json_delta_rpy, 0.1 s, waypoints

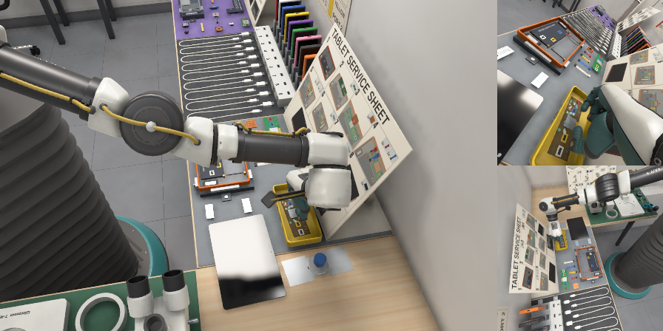R 380 -599 799, 0 -1 -100, 61 79 -1, 16, tips 17 25 106, 17 69 108, 6 44 74, -10 40 65, -22 40 58. Base. Camera -60 -851 1541, 48 43 -77, 65 -76 -2

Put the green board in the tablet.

{"arm": {"position": {"x": 15.2, "y": 13.0, "z": 0.0}, "rotation": {"roll": -0.1, "pitch": -0.2, "yaw": -0.3}, "grip": 0.17, "thumb": {"thumb_x": -0.7, "thumb_y": -0.9, "thumb_z": 0.3}, "index": {"index_x": -0.5, "index_y": -1.6, "index_z": -0.2}, "middle": {"middle_x": 0.0, "middle_y": 0.7, "middle_z": -0.8}, "ring": {"ring_x": -0.1, "ring_y": 0.1, "ring_z": 0.3}, "little": {"little_x": 0.9, "little_y": -1.0, "little_z": 1.5}}, "base": {"forward": 0.2, "left": 0.0, "turn_left": 0.0}}
